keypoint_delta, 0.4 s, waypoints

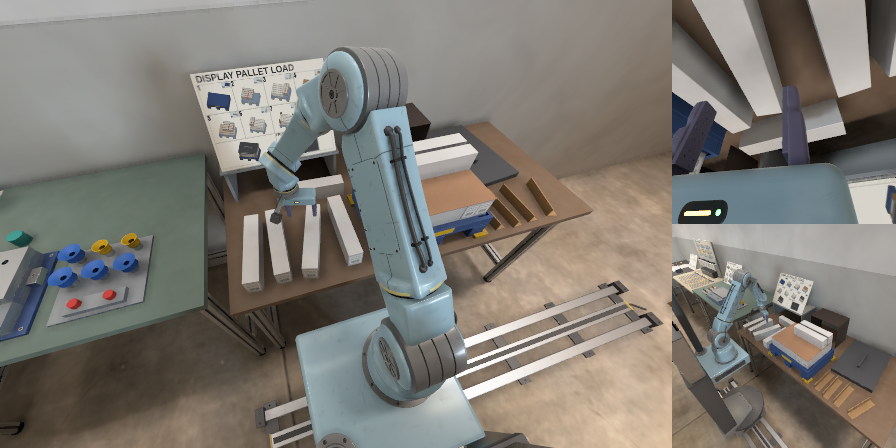R -136 601 494, 0 100 0, -100 0 -2, 65. Base. Camera 771, 0 80 60, 100 0 0

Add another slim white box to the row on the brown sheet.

R411544462496500519501499479 B500500500
